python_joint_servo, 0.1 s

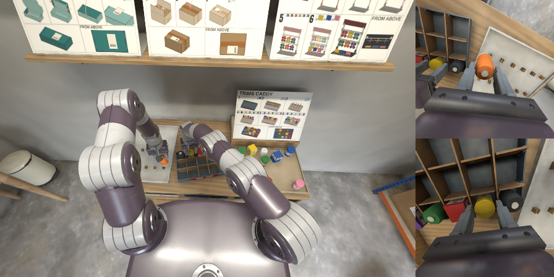R joints -35 89 4 37 1 49 22, 504 128 897, -1 1 -100, -21 98 2, 50. L joints 12 35 39 89 -1 18 1, 416 266 979, -2 0 -100, -21 98 0, 42. Torso joints 891. Base. Camera 16 5 1755, 57 2 -82, 4 -100 0
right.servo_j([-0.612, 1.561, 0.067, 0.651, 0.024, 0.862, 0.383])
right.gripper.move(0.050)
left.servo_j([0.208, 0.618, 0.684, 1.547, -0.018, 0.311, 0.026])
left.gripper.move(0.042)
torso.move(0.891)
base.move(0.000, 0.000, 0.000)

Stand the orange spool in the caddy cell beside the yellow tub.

right.servo_j([-0.608, 1.453, 0.105, 0.738, 0.025, 0.847, 0.378])
left.servo_j([0.206, 0.617, 0.684, 1.547, -0.018, 0.311, 0.027])
left.gripper.move(0.030)
